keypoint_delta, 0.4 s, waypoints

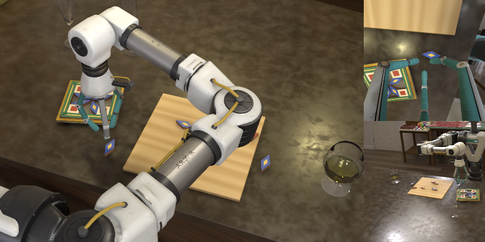R -197 946 889, -1 100 1, -69 1 -72, 32, tips 0 -22 200, 19 12 199, -19 11 200. Base. Camera 1820, 0 72 70, 100 0 0

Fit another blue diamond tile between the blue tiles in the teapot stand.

R513517476508501496494500498t500499500i500500500m500500500 B500500500
